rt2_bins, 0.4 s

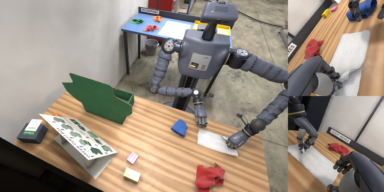R 384 136 66, 30 32 -90, 90 21 37, 40, tips 15 19 124, 21 75 125, 4 75 125, -12 75 122, -28 77 109. L 458 322 22, 0 0 -100, -70 71 0, 0, tips 15 -36 125, 22 -49 125, 2 -49 125, -12 -47 122, -28 -49 110. Base. Camera 1003 -134 962, -62 -18 -76, -30 95 2

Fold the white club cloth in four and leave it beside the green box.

0 128 128 128 128 128 128 148 128 128 128 128 128 128 128 128 128 128 128 128 128 128 128 129 127 130 130 130 128 254 128 127 128 128 128 128 128 128 128 128 128 128 128 128 128 128 128 128
